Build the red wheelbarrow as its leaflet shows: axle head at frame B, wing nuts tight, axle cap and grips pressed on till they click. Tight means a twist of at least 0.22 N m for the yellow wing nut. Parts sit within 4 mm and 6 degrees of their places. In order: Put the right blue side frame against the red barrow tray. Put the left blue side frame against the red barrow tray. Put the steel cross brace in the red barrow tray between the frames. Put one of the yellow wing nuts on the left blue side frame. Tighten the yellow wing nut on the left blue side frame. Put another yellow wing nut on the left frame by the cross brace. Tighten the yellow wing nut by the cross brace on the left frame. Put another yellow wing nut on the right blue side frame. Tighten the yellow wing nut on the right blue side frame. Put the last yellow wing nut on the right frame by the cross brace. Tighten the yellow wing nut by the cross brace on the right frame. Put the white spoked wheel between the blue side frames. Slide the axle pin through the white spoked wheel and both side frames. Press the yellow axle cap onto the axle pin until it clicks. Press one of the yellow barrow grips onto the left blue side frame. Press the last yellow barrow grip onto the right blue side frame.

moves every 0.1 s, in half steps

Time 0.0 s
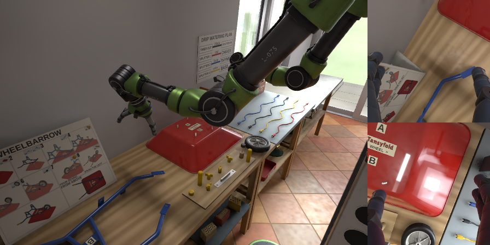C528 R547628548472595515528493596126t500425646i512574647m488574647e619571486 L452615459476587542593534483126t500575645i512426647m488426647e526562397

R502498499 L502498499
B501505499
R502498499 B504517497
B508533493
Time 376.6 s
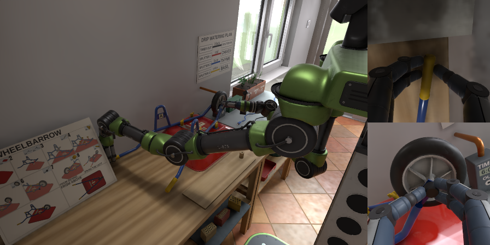C528 R557635560427520565567533566010t500488643i512515647m488515647e644668466 L410672475499600492438506578014t500515645i512485647m488484646e498618425

L512498506
L512496507
L512496507
L512496506502500499500
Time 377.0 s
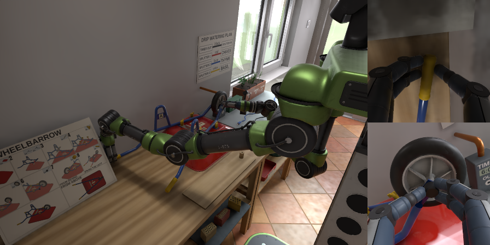C528 R557635560427520565567533566010t500488643i512515647m488515647e644668466 L411672477500600492439506579016t500516645i512484647m488483647e498618425

L511496504
L511498504
L508498503501500497500
hold
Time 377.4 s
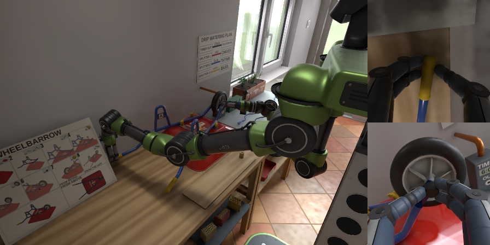C528 R557635560427520565567533566010t500488643i512515647m488515647e644668466 L412672477500600493439506579016t500516645i512484647m488483647e499619425

hold
hold
hold
L504496500
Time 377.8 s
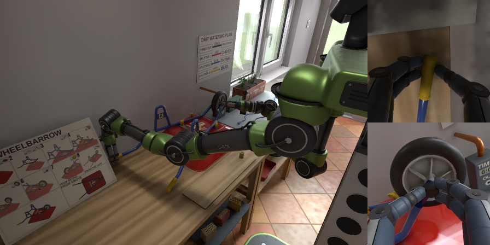C528 R557635560427520565567533566010t500488643i512515647m488515647e644668466 L413672478501600493439506579016t500516645i512484647m488483647e498618425

L507496501
L511496504
L514496507
L515496508502500499500
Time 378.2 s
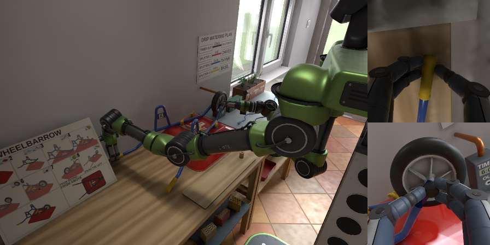C528 R557635560427520565567533566010t500488643i512515647m488515647e644668466 L414672478501600493439506579016t500516645i512484647m488483647e499619426

L518496509
L518496509
L518496509
L515496508
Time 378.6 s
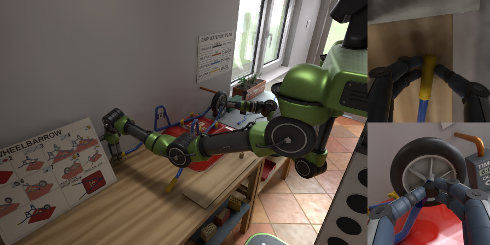C528 R557635560427520565567533566010t500488643i512515647m488515647e644668466 L416671480502600494439506579016t500516645i512484647m488483647e501621426

L512498506502500499500
hold
hold
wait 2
Lt500497499i500502499m500503499
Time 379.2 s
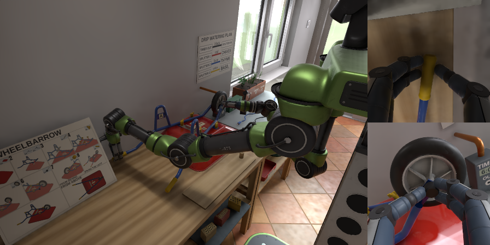C528 R557635560427520565567533566010t500488643i512515647m488515647e644668466 L417671481502600495439505579016t500516645i512484647m488483647e501622426

Lt500499500i500501500m500501500
Lt500502500i500499500m500498500
Lt500503500i500497500m500497500
Lt500503500i500497500m500497500
hold
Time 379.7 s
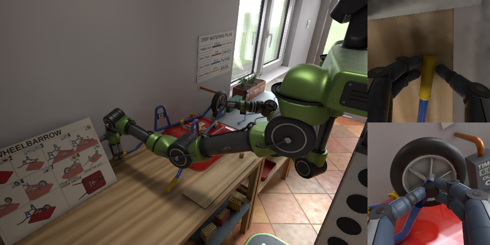C528 R557635560427520565567533566010t500488643i512515647m488515647e644668466 L417671481502600495439505579022t500519645i512482647m488480647e501622426

Li500498500m500499500
Lt500501500
L501498497499500503500m500501500
L500498496
L494498492495502504500
